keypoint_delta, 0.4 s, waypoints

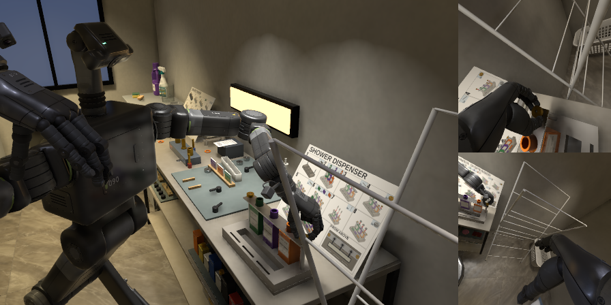R -228 188 413, 0 100 0, 100 0 -1, 96, tips 15 -12 123, 21 106 124, 4 106 125, -13 107 122, -28 104 102. L 195 580 806, 0 100 1, -95 0 32, 18, tips 16 -31 124, 23 -65 125, 6 -63 124, -10 -40 60, -21 -40 54. Base. Camera 736, -1 37 93, 100 2 0

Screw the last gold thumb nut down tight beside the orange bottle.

R501500501499499499499500500t500500500 L501500502524500506476500491t500480493i500511497m500508497r500498496l500499498 B500500500
